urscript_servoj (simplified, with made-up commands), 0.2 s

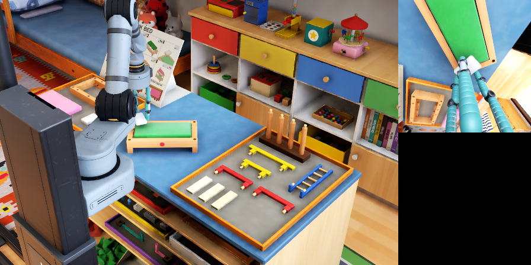R joints -23 -16 27 120 -9 38 54, 452 265 100, 0 1 -100, -43 -90 -1, 49. Torso joints 735. Base. Camera -578 -1011 1106, 61 57 -55, 69 -73 1
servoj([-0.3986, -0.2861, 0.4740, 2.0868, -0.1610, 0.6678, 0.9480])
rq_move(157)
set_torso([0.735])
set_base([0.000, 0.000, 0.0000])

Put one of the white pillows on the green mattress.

servoj([-0.4078, -0.2413, 0.4464, 2.1516, -0.1532, 0.6345, 1.1490])
rq_move(176)
